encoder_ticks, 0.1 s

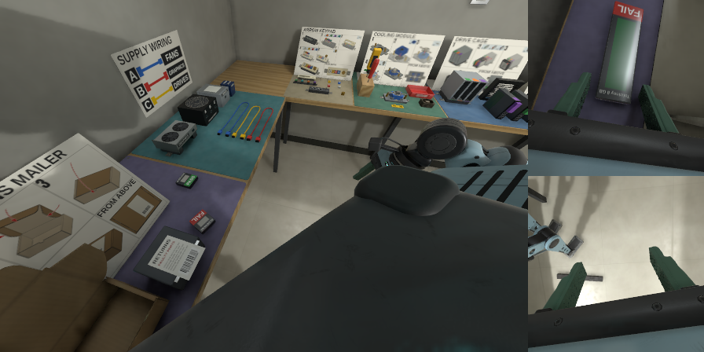R joints -22 48 57 137 83 -95 -38, 262 -445 123, 25 25 -93, 76 -65 3, 83. L joints 68 58 -50 63 109 -55 -63, 599 456 21, 46 -50 -74, -72 -69 2, 63. Torso joints 434. Base. Head -33 50. Camera 164 -42 540, 54 -35 -77, -55 -84 0
1797,2589,2695,3603,2998,972,1619,83,2823,2711,1476,2764,3288,1421,1327,63,434,0,0,2048,1672,2616

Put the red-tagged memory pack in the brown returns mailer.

1797,2589,2695,3603,2998,973,1619,83,2823,2710,1476,2763,3288,1421,1327,33,434,0,0,2048,1672,2616
